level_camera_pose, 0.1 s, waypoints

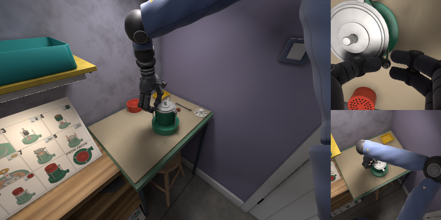R -58 373 523, 8 100 2, -54 6 -84, 12, tips 0 -18 159, 15 16 160, -15 17 160. Base. Head -8 36. Camera 535, 0 60 80, 100 0 0
R485593381508600502446506416012t500500500i500500500m500500500 B500500500 E500500

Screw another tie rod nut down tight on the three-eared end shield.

R486593382509600502503502400012i500500499
